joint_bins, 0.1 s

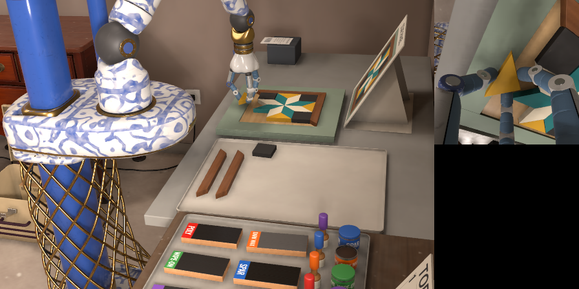R joints -56 42 2 110 -4 28 61, 296 369 856, 1 0 -100, 100 -1 1, 29, tips 0 -22 147, 20 12 146, -20 12 147. Torso joints 586. Base. Camera 718 -1303 1594, -27 84 -46, 96 27 -7

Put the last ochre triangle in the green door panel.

129 130 129 128 128 126 127 25 128 128 128 128 128 128 128 128 128 128 128 128 128
